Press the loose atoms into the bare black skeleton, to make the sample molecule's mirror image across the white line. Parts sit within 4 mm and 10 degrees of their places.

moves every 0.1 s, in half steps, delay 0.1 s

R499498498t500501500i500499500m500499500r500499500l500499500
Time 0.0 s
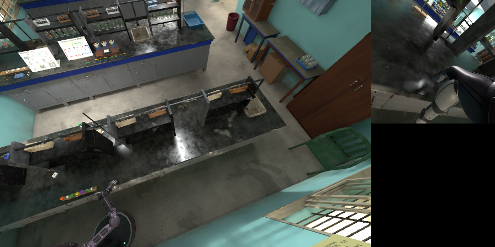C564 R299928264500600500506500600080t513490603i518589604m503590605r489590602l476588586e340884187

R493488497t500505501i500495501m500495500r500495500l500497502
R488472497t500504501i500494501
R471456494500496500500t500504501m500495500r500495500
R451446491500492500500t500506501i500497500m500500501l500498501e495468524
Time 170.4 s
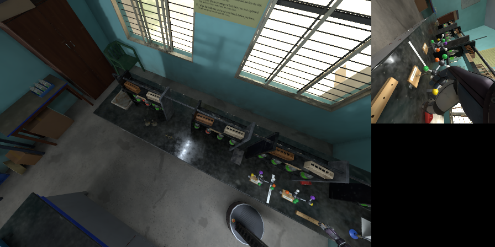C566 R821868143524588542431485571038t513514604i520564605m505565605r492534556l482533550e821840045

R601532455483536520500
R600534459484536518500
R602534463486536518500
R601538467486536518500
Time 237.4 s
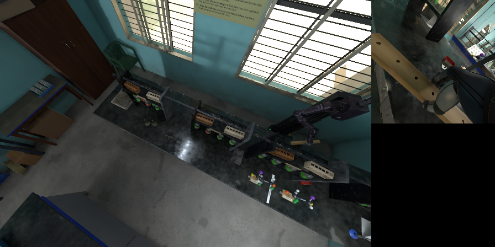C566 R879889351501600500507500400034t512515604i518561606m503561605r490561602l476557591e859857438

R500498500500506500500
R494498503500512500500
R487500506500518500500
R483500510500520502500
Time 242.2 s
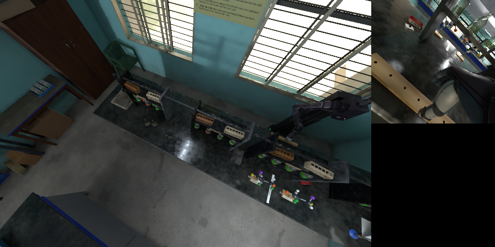C566 R837900369500600500454500411064t513501604i518578606m503578606r490578602l477576591e859851456

R502436498
R502448498
R502470498
R502488498
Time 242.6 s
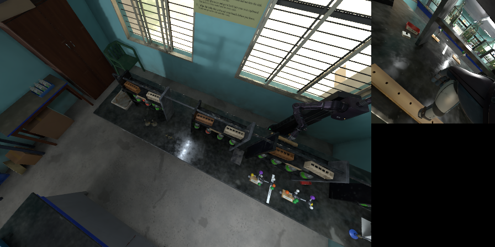C566 R837887369500600500454500411064t513501604i518578606m503578606r490578602l477576591e854846457

hold
hold
hold
hold
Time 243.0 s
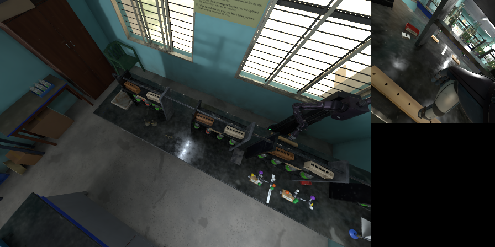C566 R838886369500600500454500411064t513501604i518578606m503578606r490578602l477576591e854846457

hold
hold
hold
hold
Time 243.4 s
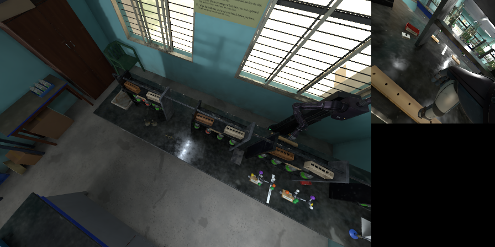C566 R837886369500600500454500411064t513501604i518578606m503578606r490578602l477576591e854846457

done
